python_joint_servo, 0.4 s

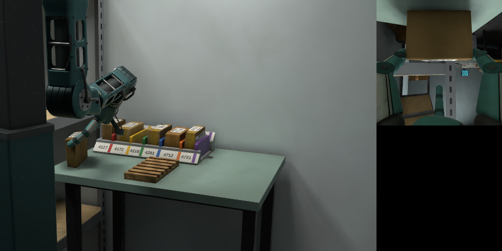R joints -15 -7 108 38 -74 -151, 288 244 112, -43 71 -56, -88 -21 41, 124, tips 0 -74 153, 64 37 153, -54 31 155. Torso joints 785. Base. Camera -704 -906 455, 79 57 -22, 59 -81 2
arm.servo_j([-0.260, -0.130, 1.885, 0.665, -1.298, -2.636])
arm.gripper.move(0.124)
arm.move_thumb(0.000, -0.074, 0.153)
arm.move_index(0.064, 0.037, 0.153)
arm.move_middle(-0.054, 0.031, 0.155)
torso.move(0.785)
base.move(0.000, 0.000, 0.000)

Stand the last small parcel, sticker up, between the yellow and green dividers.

arm.servo_j([-0.260, -0.129, 1.905, 0.662, -1.314, -2.623])
arm.gripper.move(0.104)
arm.move_thumb(0.000, -0.064, 0.154)
arm.move_index(0.049, 0.028, 0.155)
arm.move_middle(-0.049, 0.028, 0.155)
